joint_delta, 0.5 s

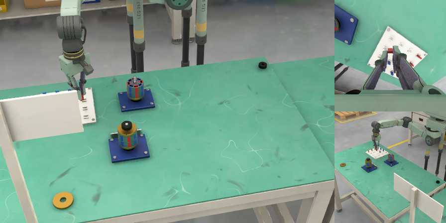R joints 94 102 -85 88 -79 95 -36, 592 -419 105, 0 -1 -100, 52 -85 1, 12. Torso joints 618. Base. Camera 1831 -388 1088, -73 16 -67, 21 98 0

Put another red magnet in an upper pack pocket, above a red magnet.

R523509547605532526359495 B500500500
